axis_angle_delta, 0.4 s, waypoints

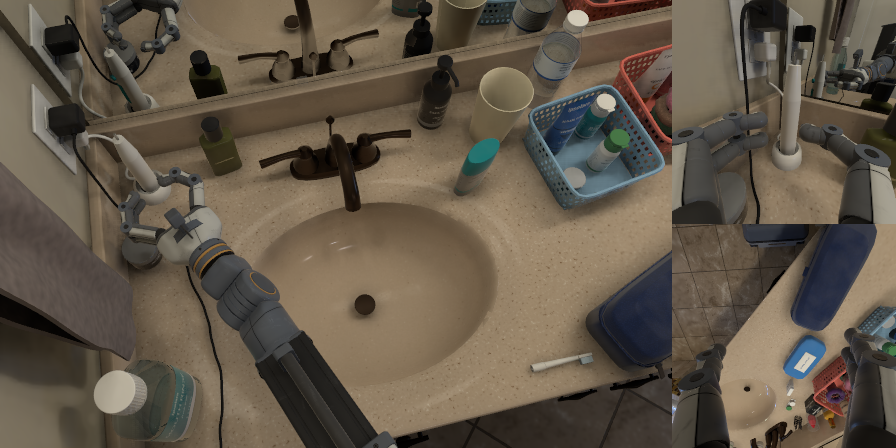R 676 39 253, 0 0 -100, 0 100 0, 126, tips 0 -75 146, 12 74 147, -12 74 147. L 322 896 110, 27 96 -8, 96 -27 0, 30, tips 0 24 130, 12 -24 131, -12 -23 131. Camera 168 460 859, 31 20 -93, 53 -85 -1

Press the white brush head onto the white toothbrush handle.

right position: 0.0 0.0 0.0
left position: -0.2 -6.5 2.3; rotation: -0.48 0.56 -0.67 11.1; gripper: 2.5; thumb: 0.0 -0.2 -0.1; index: 0.0 0.3 0.0; middle: 0.0 0.3 0.0
